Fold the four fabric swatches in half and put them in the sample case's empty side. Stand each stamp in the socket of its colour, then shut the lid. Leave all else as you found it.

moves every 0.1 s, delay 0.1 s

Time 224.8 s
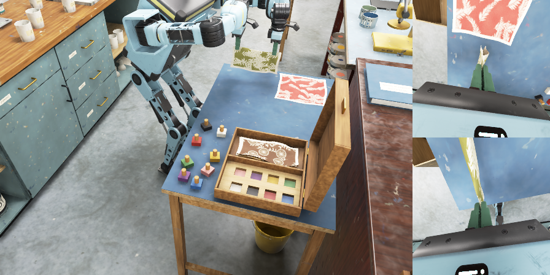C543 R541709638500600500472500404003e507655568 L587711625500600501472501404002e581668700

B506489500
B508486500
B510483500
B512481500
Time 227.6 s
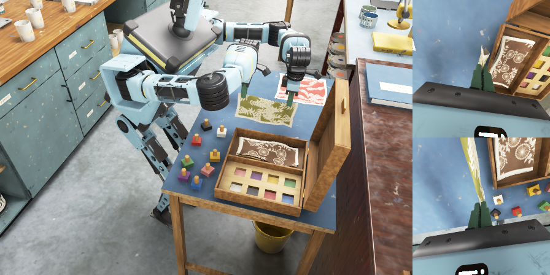C543 R540709530500600500472500404003e506655461 L586711517500600501472501404002e581668592

B514477500
B512480500
B510483500
B508486500
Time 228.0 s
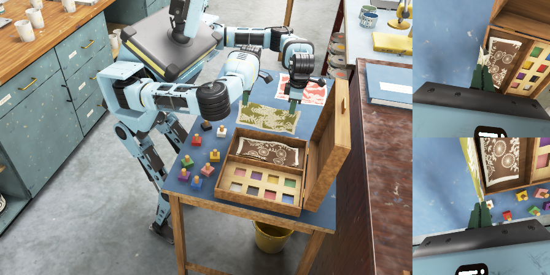C543 R540709518500600501472501404003e506655450 L586711505500600501472501404002e581668581

B507489500
B505491500
B503494500
hold
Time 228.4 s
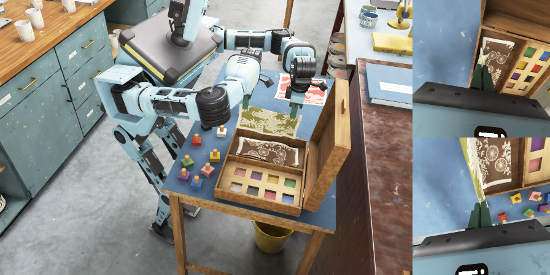C543 R540709513500600500472500404003e506655444 L586711499500600501472501404002e581668574

hold
hold
hold
hold
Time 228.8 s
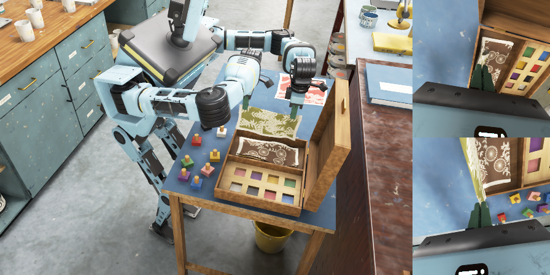C543 R540709512500600500472500404003e506655443 L586711499500600501472501404002e581668574

hold
hold
hold
hold
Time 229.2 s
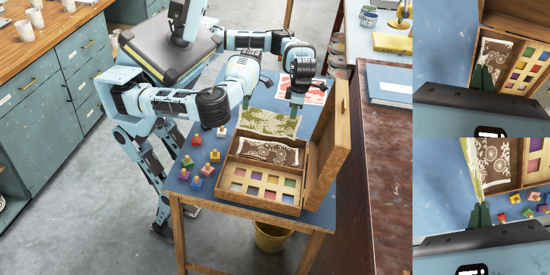C543 R540709512500600500472500404003e506655443 L586711499500600501472501404002e581668574

hold
hold
hold
hold
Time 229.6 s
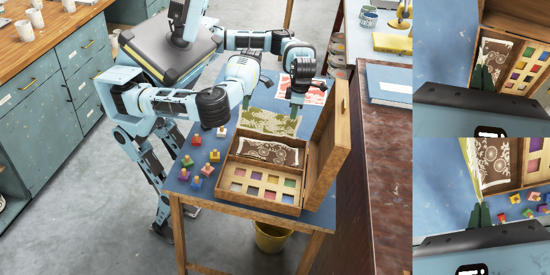C543 R540709512500600500472500404003e506655443 L586711499500600501472501404002e581668574

hold
hold
hold
hold
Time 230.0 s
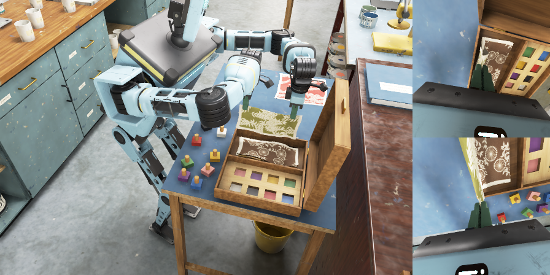C543 R540709512500600500472500404003e506655443 L586711499500600501472501404002e581668574

hold
hold
hold
hold
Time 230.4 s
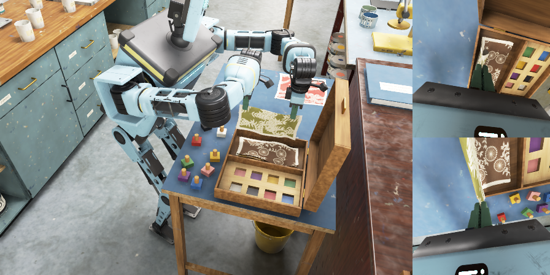C543 R540709512500600500472500404003e506655443 L586711499500600501472501404002e581668574

hold
hold
hold
hold
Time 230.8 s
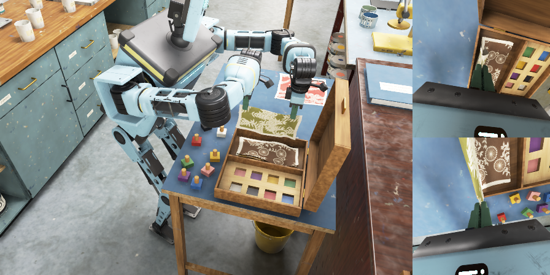C543 R540709512500600500472500404003e506655443 L586711499500600501472501404002e581668574

hold
hold
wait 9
R503501500 L503501500
R507502499 L507501499
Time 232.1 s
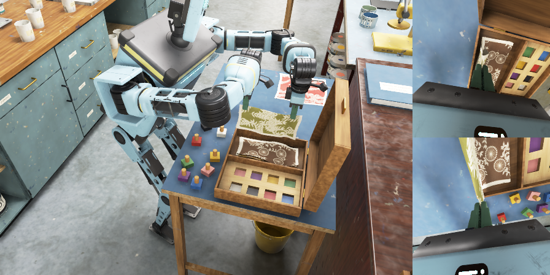C543 R540709512500600500472500404003e506655443 L586711499500600501472501404002e581668574

R510504499 L510503499
R511505499500499500500 L511505499499499500500
R508507500 L508507499
R504508500 L504507499
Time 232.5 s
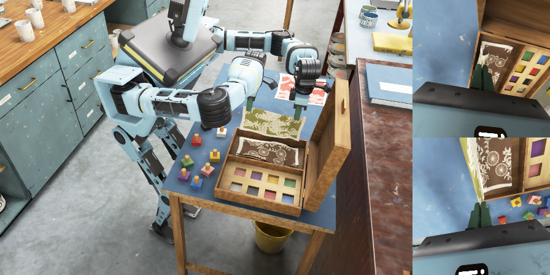C543 R544710512500600500473500404003e506656444 L590713498500600500473500404002e581669574

R501510500 L501509499
R501512500 L500512500
R500513500 L500513500
R500513499 L501513500
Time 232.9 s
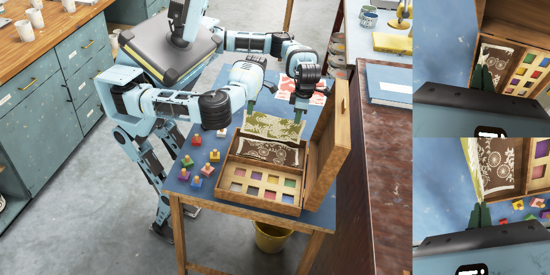C543 R545715512500600500473500404003e507659444 L591717498500600500473500404002e581671574

R499512498 L500513499
R499512498501500499500 L499512497501500499500
R499511496502500499500 L498511495502500499500
R498510494503500500500 L498510494503500499500
